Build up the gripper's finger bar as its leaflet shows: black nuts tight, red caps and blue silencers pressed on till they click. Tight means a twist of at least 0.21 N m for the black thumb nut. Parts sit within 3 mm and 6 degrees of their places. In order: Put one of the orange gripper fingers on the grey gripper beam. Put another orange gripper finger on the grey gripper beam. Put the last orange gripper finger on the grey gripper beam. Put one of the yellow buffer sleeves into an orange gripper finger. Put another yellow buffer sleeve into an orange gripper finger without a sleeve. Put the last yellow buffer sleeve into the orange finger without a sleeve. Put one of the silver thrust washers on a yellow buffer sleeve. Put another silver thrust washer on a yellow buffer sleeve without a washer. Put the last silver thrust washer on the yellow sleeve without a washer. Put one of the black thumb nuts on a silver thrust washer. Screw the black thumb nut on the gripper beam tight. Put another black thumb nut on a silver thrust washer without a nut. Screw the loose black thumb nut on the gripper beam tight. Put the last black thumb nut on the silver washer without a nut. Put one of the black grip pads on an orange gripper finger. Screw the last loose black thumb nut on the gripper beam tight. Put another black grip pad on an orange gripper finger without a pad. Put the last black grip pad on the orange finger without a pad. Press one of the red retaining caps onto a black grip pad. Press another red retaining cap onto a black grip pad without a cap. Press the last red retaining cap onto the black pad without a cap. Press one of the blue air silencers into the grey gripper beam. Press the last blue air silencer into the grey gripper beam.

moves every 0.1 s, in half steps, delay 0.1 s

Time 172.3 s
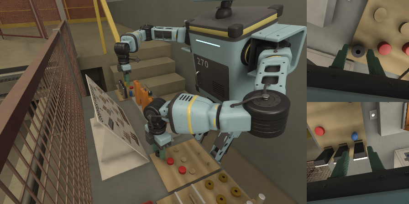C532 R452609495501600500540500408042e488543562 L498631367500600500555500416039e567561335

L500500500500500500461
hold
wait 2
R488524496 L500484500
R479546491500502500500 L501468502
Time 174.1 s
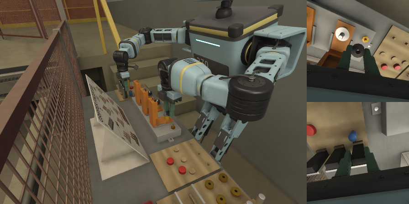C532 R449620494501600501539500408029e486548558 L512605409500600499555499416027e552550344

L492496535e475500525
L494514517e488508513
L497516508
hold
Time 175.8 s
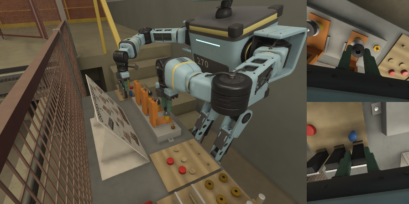C532 R449620494501600501539500408029e486548558 L511609415500600500555500416027e549553348

L500502500
L500506500
L500510500
L500512500
L500512500
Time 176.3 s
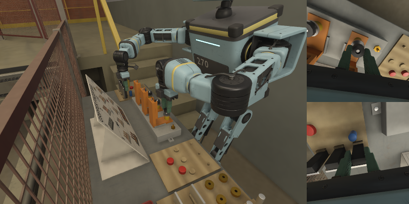C532 R449620494501600501539500408029e486548558 L511611415500600500555500416027e549554348

L500512500
L500500500
hold
hold
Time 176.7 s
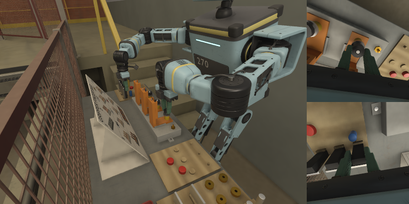C532 R449620494501600501539500408029e486548558 L510612415500600500555500416027e549555348

hold
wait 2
R500500500 L502500499500546500500
L502500499502592499500
L502500499502610499500
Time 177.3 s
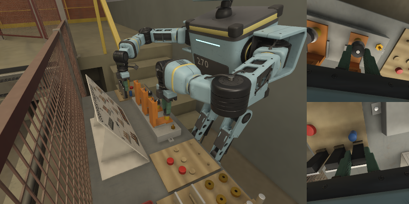C532 R449620494501600501539500408029e486548558 L510612415500600500524500403027e549554348

L502500499502612499500e499488498
L502500499502614499500
L502500499502612499500
L501500497502612499500
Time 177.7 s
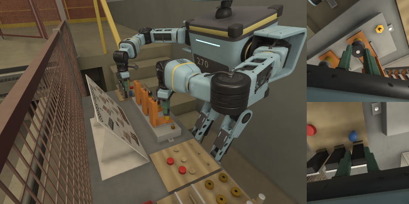C532 R449620494501600501539500408029e486548558 L510612416499600499444499417027e548552348

L501500497503614497500e501490497
L501500497501614497500
L501500497501612497500
L501500497501612497500
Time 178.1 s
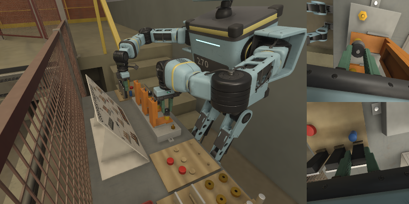C532 R449620494501600501539500408029e486548558 L511612416499600500401499487027e548551348

L501500497501612497500e500490500
L499500496501612497500
L499500496501614497500
L499500496499612498500
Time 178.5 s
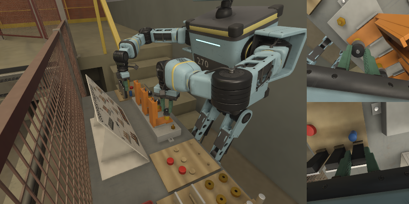C532 R449620494501600501539500408029e486548558 L511612416500600500424500565027e548550348

L499500496500612500500e498490501
L497500499502614499500
L497500499500614500500
L497500499502612499500
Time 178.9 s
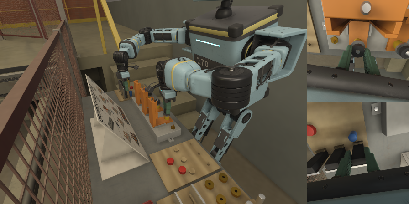C532 R449620494501600501539500408029e486548558 L511612415500600500498500600027e548549348

L497500499502612499500e500490500
L497500499502612499500
L497500499502606499514
L498500501502566499511
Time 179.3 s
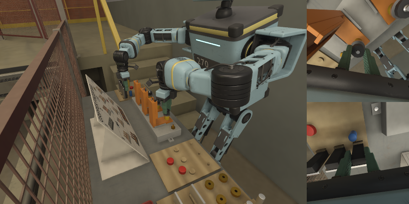C532 R449620494501600501539500408029e486548558 L511612415500600499572501570032e548547348

hold
hold
L500500500500492500500
L500500500500450500500
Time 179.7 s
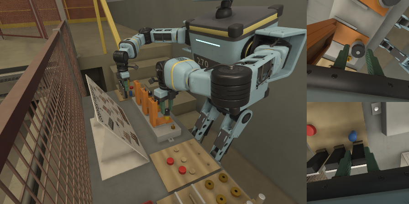C532 R449620494501600501539500408029e486548558 L511612415500600500577500563038e548547348

L500500500500406500500e500500500
L500500500498386501500
L500500500498382501500
L500500500500382500500e502504499
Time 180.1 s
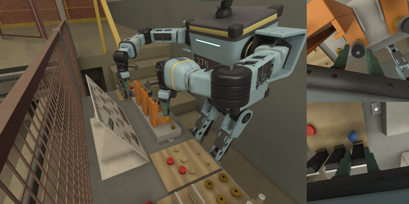C532 R449620494501600501539500408029e486548558 L511612415500600500510500599038e548548348

L499500498500382500500
L500500500498382501500
L502500499497382499500
L500500500498382501500e500502500
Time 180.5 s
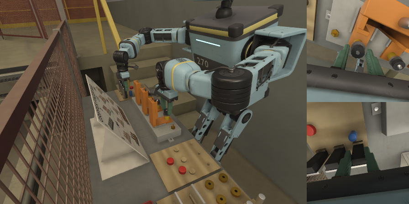C532 R449620494501600501539500408029e486548558 L511612415500600500429500571038e548550348

L500500500498382501500
L500500500500380500500
L500500500500380500500e500506500
L500500500498382501500
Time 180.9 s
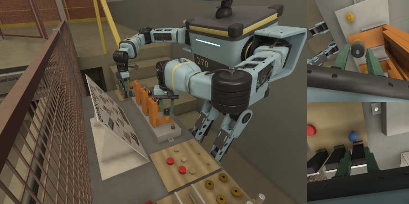C532 R449620494501600501539500408029e486548558 L511612415500600500401500490038e549551348

L501500502498382501500
L500500500500380500500e502506499
L500500500500382500500
L500500500500382500500
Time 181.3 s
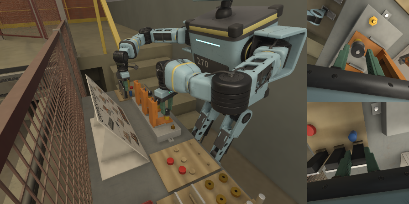C532 R449620494501600501539500408029e486548558 L511612415500600500445500416038e549552348

L500502500499382498500
L499500498497382499500e500504500
L500500500498382501500
L500500500498382501500
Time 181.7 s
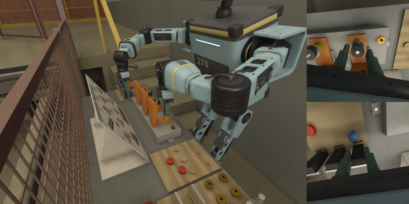C532 R449620494501600501539500408029e486548558 L510612415500600500530500405038e549554348

L502500499500380500500e502508499
L500500500498380501500
L500500500498382501500
L501500502498382501500
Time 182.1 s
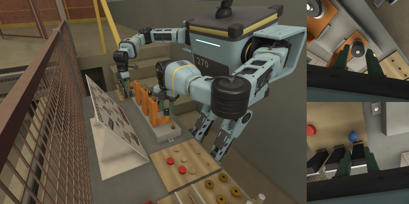C532 R449620494501600501539500408029e486548558 L511612415500600500593500464038e549557348

L500500500498390501462e502506499
L500500500500430500500
hold
L500500500500496500500
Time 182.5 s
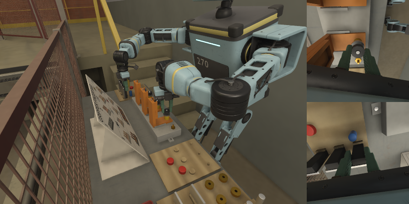C532 R449620494501600501539500408029e486548558 L511612415500600500599500516027e549558348

hold
hold
L500500500500550500500
L500500500502600499500
L500500500502616499500e499488498
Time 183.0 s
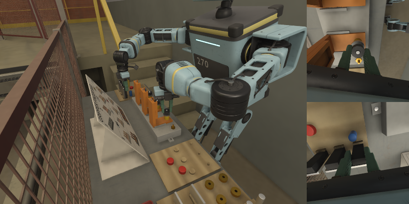C532 R449620494501600501539500408029e486548558 L511612415500600500600500491027e549557348

L500500500502618499500
L500500500502620499500
L500500500502620499500e499488498
L500500500504618499500
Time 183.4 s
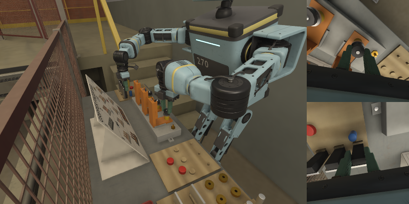C532 R449620494501600501539500408029e486548558 L511612415500600499556500417027e549555348

L500500500503618497500
L500500500501618497500
L500500500502618499500e499488498
L499500498502618499500
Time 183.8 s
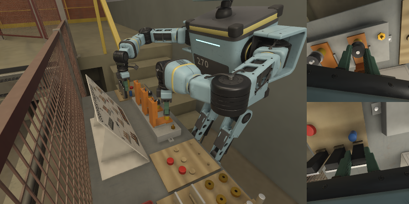C532 R449620494501600501539500408029e486548558 L511612415500600500471500404027e549553348

L499500498502620499500
L499500498502618499500e502490499
L499500498501618497500
L499500498503618497500
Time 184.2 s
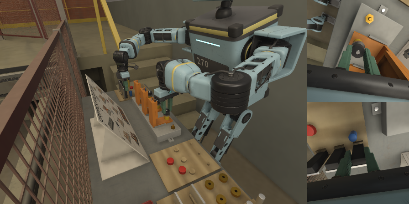C532 R449620494501600501539500408029e486547558 L511612415499600499407499463027e548551348

L499500498503618497500
L499500498501618497500e497490499
L499500498501618497500
L499500498501618497500
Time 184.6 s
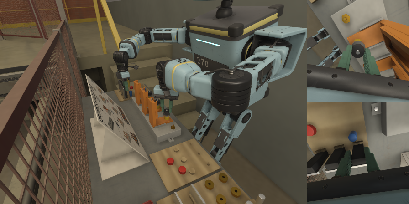C532 R449620494501600501539500408029e486548558 L511612415500600500412500548027e548550348

L499500498502618499500
L499500498502620499500e499490503
L499500498502618499500
L499500498502618499500
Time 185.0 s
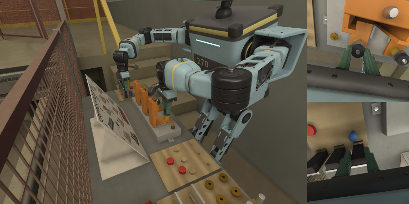C532 R449620494501600501539500408029e486548558 L511612415500600500482500598027e548548348

L499500498502618499500
L499500498502620499500e498492501
L500500500502612499515
L500500500502568499511
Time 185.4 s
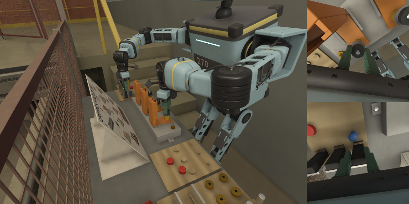C532 R449620494501600501539500408029e486548558 L511612415500600500565501576027e548547348

L500500500501526497500
L500500500
L500500500500490500500
L500500500500450500500
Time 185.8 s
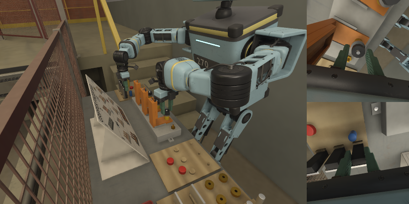C532 R449620494501600501539500408029e486548558 L511612415500600500579500562038e548547348

L500500500500406500500e502502499
L500500500498386501500
L500500500498382501500
L500500500498382501500e500504500
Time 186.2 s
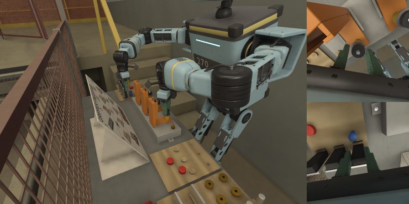C532 R449620494501600501539500408029e486548558 L511612415500600500522500598038e548549348

L500500500498382501500
L500500500498382501500
L500500500500382500500e502504499
L500500500500380500500
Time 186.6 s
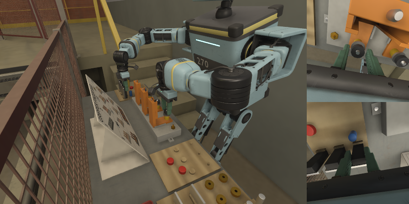C532 R449620494501600501539500408029e486548558 L511612415500600500438500579038e548550348

L500500500498380501500
L500502500498382501500e500506500
L500500500498382501500
L500500500500382500500
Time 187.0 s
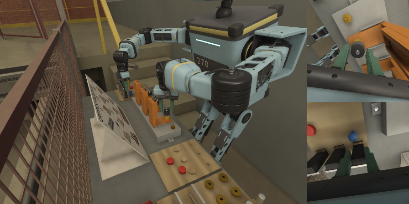C532 R449620494501600501539500408029e486548558 L511612415500600500400500501038e549551348

L500500500500382500500e500506500
L500500500499382498500
L500500500498382501500
L500500500498382501500e502506499
